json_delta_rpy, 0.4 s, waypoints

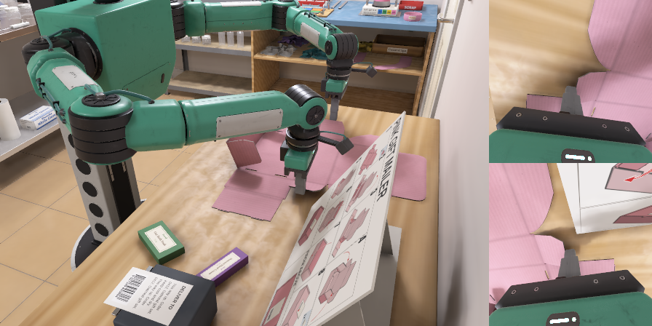R 670 -181 38, 0 8 -100, 4 -100 -8, 0. L 655 208 40, 0 -6 -100, 4 -100 6, 0. Base. Camera 858 -884 567, -36 76 -54, 91 41 -3

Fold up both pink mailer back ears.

{"right": {"position": {"x": 0.4, "y": -5.7, "z": -9.2}, "rotation": {"roll": 8.0, "pitch": 0.4, "yaw": 0.4}}, "left": {"position": {"x": -0.1, "y": 6.2, "z": -10.2}, "rotation": {"roll": -8.2, "pitch": -0.2, "yaw": 0.1}}, "base": {"forward": 0.3, "left": 0.5, "turn_left": 0.0}}
